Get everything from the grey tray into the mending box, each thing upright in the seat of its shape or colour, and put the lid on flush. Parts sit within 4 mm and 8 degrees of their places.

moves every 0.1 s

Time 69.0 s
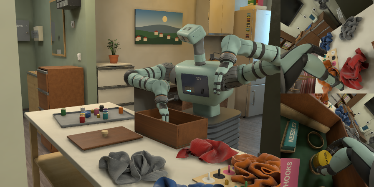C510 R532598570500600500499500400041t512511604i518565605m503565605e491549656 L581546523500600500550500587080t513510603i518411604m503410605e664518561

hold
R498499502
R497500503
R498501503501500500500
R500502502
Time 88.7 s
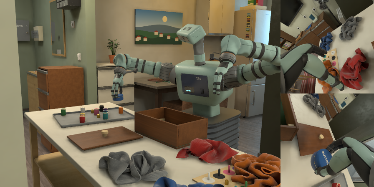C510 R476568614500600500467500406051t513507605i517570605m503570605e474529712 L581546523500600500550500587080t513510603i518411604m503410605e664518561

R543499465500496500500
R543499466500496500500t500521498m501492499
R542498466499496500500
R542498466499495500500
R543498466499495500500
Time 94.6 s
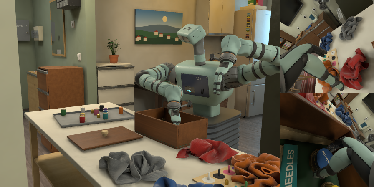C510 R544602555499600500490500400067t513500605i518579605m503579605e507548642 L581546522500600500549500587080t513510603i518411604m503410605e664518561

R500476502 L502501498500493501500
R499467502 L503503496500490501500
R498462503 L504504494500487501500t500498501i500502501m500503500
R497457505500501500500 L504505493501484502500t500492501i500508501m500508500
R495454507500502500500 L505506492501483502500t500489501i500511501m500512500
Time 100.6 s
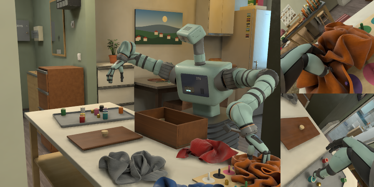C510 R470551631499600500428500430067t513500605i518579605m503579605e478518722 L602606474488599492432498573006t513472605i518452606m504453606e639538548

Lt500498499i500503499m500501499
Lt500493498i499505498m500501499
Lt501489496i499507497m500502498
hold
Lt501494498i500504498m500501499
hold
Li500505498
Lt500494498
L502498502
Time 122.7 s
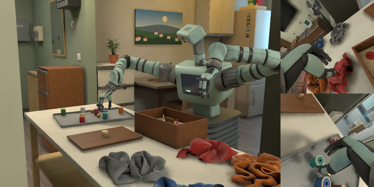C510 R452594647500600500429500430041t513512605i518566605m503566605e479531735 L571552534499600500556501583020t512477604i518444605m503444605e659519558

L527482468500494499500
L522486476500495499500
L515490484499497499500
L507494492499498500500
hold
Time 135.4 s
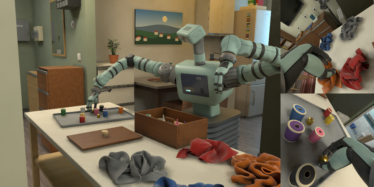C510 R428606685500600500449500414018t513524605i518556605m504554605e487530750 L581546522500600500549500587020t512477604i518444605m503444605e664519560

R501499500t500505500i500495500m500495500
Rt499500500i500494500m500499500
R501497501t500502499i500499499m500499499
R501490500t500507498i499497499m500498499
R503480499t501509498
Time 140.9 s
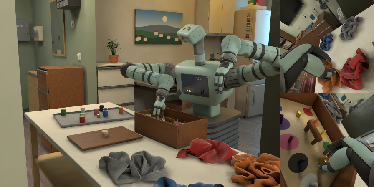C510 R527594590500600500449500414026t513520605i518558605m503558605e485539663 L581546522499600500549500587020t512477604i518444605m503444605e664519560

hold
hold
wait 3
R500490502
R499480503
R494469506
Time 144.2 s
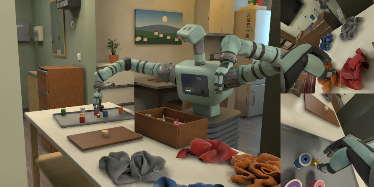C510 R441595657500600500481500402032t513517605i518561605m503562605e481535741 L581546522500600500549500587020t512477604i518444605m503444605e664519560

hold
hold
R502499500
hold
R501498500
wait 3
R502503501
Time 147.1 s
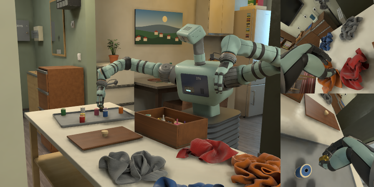C510 R447588651500600501481501402013t513526604i517553605m503552605e481534740 L581546522500600500549500587020t512477604i518444605m503444605e664519560

R535469471
R537475469
R539480467e492497476
R541485466
R542488466
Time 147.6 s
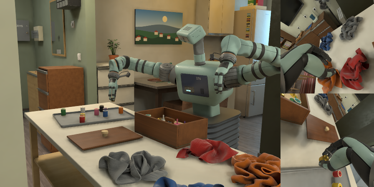C510 R468576633499600501481501402013t513526604i518553605m503552605e477532730 L581546522500600500549500587020t512477604i518444605m503444605e664519560

R542490466
R542492465
R542495465
R542496466
R543497466
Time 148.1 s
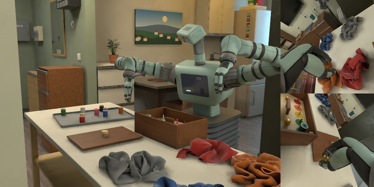C510 R490573613500600501481501402013t513526604i518553605m503552605e473532707 L581546522500600500549500587020t512477604i518444605m503444605e664519560

R543498465
R542499465
R542500466
R542500466
R541501466
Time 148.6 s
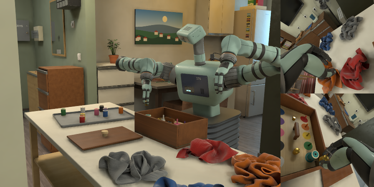C510 R514573593500600501481501402013t513526604i518553605m503552605e478530679 L581546522500600500549500587020t512477604i518444605m503444605e664519560

R541503466
R541504466
R541505466
R540508467
R539512467
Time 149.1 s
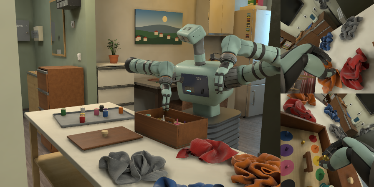C510 R536577573499600502481501402013t513526604i518553605m503552605e494531654 L581546522500600500549500587020t512477604i518444605m503444605e664519560

R536517470
R531521475
R520521484
R509518493
R502510499
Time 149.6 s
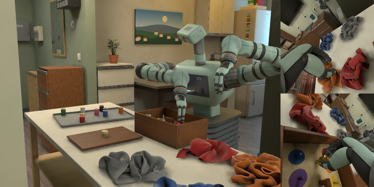C510 R550588561499600501481501402013t513526604i518553605m503552605e508538642 L581546522499600500549500587020t512477604i518444605m503444605e664519560

hold
hold
hold
R500499501
hold
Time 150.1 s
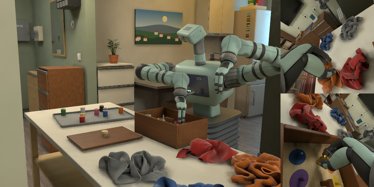C510 R550589560500600501481500402013t513526604i518553605m503552605e508539642 L581546522499600500549500587020t512477604i518444605m503444605e664519560

R500499502499500499500
R499500504
R499502504
R500504503
R500506502e502502498
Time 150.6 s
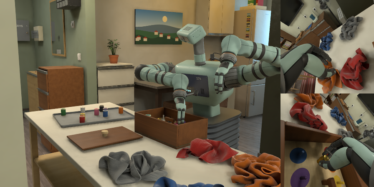C510 R550590561500600500481500402013t513526604i518553605m503552605e507540642 L581546522499600500549500587020t512477604i518444605m503444605e664519560

R500507501
R500506501
R500505502
R500503502
hold
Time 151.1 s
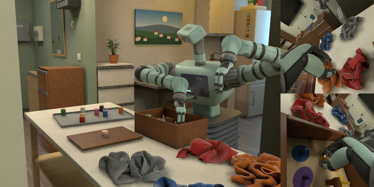C510 R550594561500600500481500402013t513526604i518553605m503552605e507542642 L581546522499600500549500587020t512477604i518444605m503444605e664519560

hold
hold
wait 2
R500498502
hold
hold
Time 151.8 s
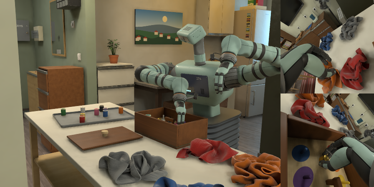C510 R550594561500600500481500402013t513526604i518553605m503552605e507542642 L581546522499600500549500587020t512477604i518444605m503444605e664519560

Rt500505499m500498500
Rt500502500i500499500m500499500
Rt500499500i500501500m500501500
Rt500499500i500502500
Rt500498500i500502500m500502500
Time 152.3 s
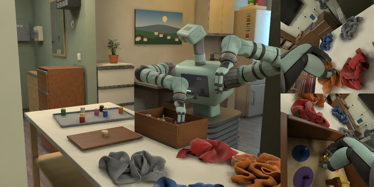C510 R550594561500600500481500402016t513525605i518554605m503553606e507542642 L581546522499600500549500587020t512477604i518444605m503444605e664519560

Rt500498500i500503500m500503500
Rt500495500i500505500m500506500
hold
hold
hold
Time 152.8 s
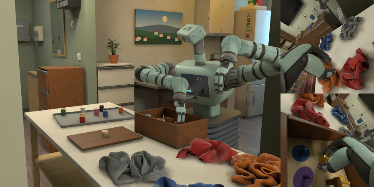C510 R550594561500600500481500402027t513519605i518559605m503559606e507542642 L581546522499600500549500587020t512477604i518444605m503444605e664519560

Rt500499500
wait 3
R500490502
R498480503
R491471509500501500500
R482467517500502500500t500498500i500502500m500502500
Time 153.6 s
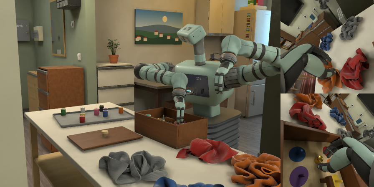C510 R548587563500600500481500402027t513519605i518559605m503559606e505537644 L581546522499600500549500587020t512477604i518444605m503444605e664519560

R471472526500503500500t500493500i500507500m500507500
R463480533500504500500
R460487536501504500500
R459491536501505500500
R459493536501505500500
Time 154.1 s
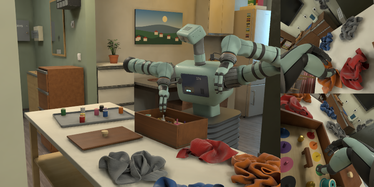C510 R529577579500600499474499404041t513513605i518566605m503566606e488530661 L581546522499600500549500587020t512477604i518444605m503444605e664519560

R459495537501504500500
R459497537501504500500
R459498537501505500500
R458498536501505500500
R458499536501505500500
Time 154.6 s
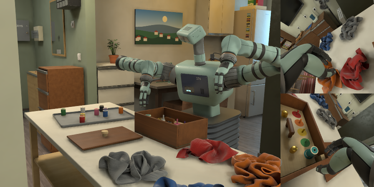C510 R507576599501600499466499406041t513512605i518566605m503566606e476530686 L581546522499600500549500587020t512477604i518444605m503444605e664519560

R459499537501505501500
R459499537501505501500
R459500537501504500500
R459499536501504500500
R459499536501505500500
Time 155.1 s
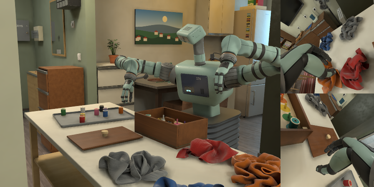C510 R484576619500600500458500409041t513512605i518566605m503566606e473530713 L581546522499600500549500587020t512477604i518444605m503444605e664519560

R459499536500505500500
R459499536500505500500
R460499535501505500500
R460499535501504500500
R460499535500504500500
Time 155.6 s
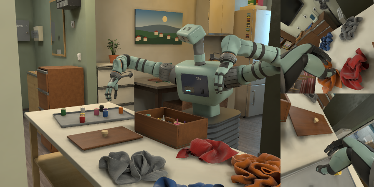C510 R462576639501600500450500413041t513512605i518566605m503566606e479529733 L581546522499600500549500587020t512477604i518444605m503444605e664519560

R460500535500505500500
R460501536500505501500
R460503535500505501500
R460504535501504500500
R460505535501504500500
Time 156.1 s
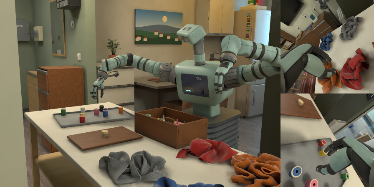C510 R439578658501600500443500418041t513512605i518566605m503566606e484528744 L581546522499600500549500587020t512477604i518444605m503444605e664519560

R461506535500505501500
R462510534500505501500
R463514533500504501500
R466520530500504501500e496504495
R472524525500504500500e494507493
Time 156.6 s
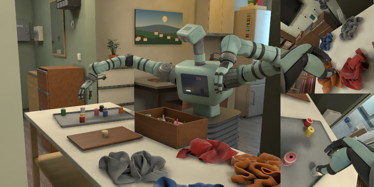C510 R418586677501600499437500423041t513512605i518566605m503566606e484529745 L581546522499600500549500587020t512477604i518444605m503444605e664519560

R483522515
R493518507501501501500
R499509503
R501501501
hold
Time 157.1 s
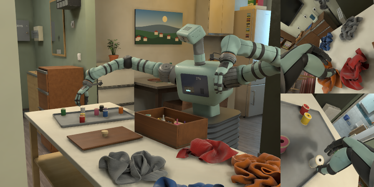C510 R413594681500600500435500424041t513512605i518566605m503566606e483532744 L581546522500600500549500587020t512477604i518444605m503444605e664519560

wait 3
R502498499
hold
hold
R501498500
hold
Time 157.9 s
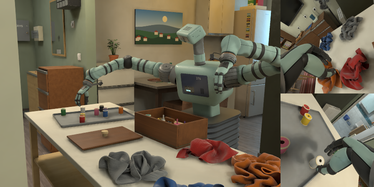C510 R413594681500600500435500424041t513512605i518566605m503566606e483532744 L581546522500600500549500587020t512477604i518444605m503444605e664519560

hold
R501503500
R502508500
R501511500
R501512500t500504500i500497500m500497500
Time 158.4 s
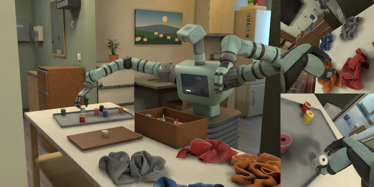C510 R413598681500600500435500424041t513513605i518566605m503566606e482533743 L581546522500600500549500587020t512477604i518444605m503444605e664519560

R501510500t500507500i500495500m500494500
R501507501i500495500
Rt500505500i500495500m500494500
Rt500505500i500495500m500494500
Rt500504500i500495500m500494500
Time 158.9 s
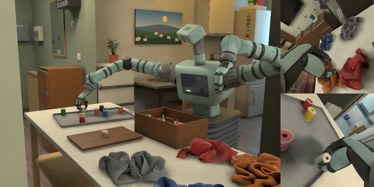C510 R413601681500600500435500424025t513521605i518558605m503557606e482535743 L581546522500600500549500587020t512477604i518444605m503444605e664519560

Rt500505500i500495500m500494500
Rt500499500i500495500m500499499
Rt500504499i500498500m501498499
R501497500t501510497i499496498m501496498
R502489500t501515496i499495498m500495498
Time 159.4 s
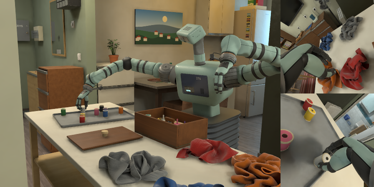C510 R413601681500600500435500424022t513521605i518556605m504556606e482535743 L581546522500600500549500587020t512477604i518444605m503444605e664519560

R503478500t501511497
R506467497499499500500t500510498
R511459494499498500500
R517455491500497500500
R524455486500496500500t500512497i500493498
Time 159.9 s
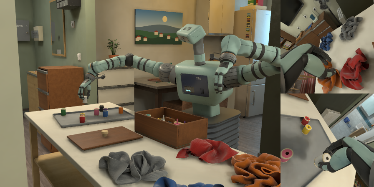C510 R419581677500600500437499422021t513522605i517556605m503556605e485529746 L581546522500600500549500587020t512477604i518444605m503444605e664519560

R531459481500495500500t500513496m501495498
R535464479500494500500t500514496i500492498m501494498
R539471477500494499500
R542476474500493499500
R544481473500492499500
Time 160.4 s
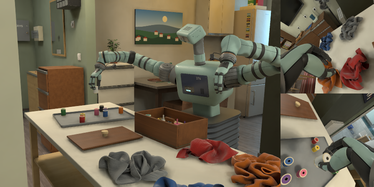C510 R439565664499600500447500415021t513522604i518555605m503556605e488524748 L581546522500600500549500587020t512477604i518444605m503444605e664519560

R545485473500492499500
R546488472500492499500
R547491471500492499500
R547493472500492499500e491498484
R546495472500492499500
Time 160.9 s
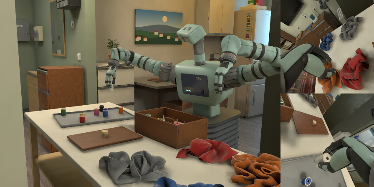C510 R464560648500600500460500409021t513522604i518555605m503556605e485524743 L581546522500600500549500587020t512477604i518444605m503444605e664519560

R547496472499492500500
R547498472499493500500
R546499472500493499500
R546500472500492499500
R546501472500492499500
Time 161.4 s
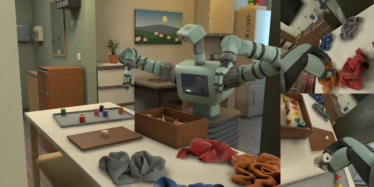C510 R489560632500600501473500404021t513522604i518555605m503556605e478524728 L581546522500600500549500587020t512477604i518444605m503444605e664519560

R546502473499492499500
R546503473499492500500e494498456
R546505473500492500500
R545508473500493499500
R544510474499493499500
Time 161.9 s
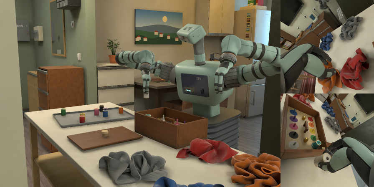C510 R514564616500600501487501401021t513522604i518555605m503556605e475523703 L581546522500600500549500587020t512477604i518444605m503444605e664519560

R543514475499492500500
R542518476499493500500
R536525479499494499500
R527529484499495499500
R516527491
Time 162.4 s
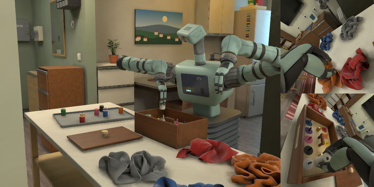C510 R533577604500600501498501400021t513522604i518555605m503556605e478529679 L581546522499600500549500587020t512477604i518444605m503444605e664519560

R507521497
R502510500t501511497i500494498m500495498
R500502502t500509498i500495499m500495499
R500499502500499500500
hold
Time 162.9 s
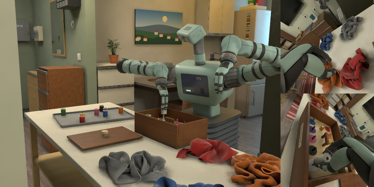C510 R534582603500600500499500400021t513522604i518556605m503556606e479533677 L581546522499600500549500587020t512477604i518444605m503444605e664519561

hold
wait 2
R499499502
R498499503
hold
hold
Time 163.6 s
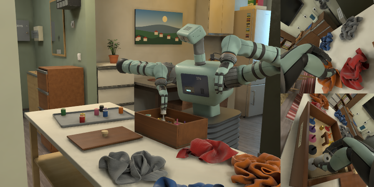C510 R533582603500600500499500400021t513522604i518555605m503556606e478534677 L581546522499600500549500587020t512477604i518444605m503444605e664519560

hold
R501501502499500501500
R502504502499500502500
R502507502
R501509502
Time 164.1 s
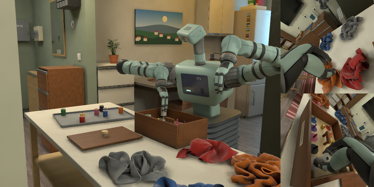C510 R534585603499600499499499400021t513522604i518555605m503556606e478535676 L581546522499600500549500587020t512477604i518444605m503444605e664519560

R500510501
R500510501
R500508502
R500505502
hold
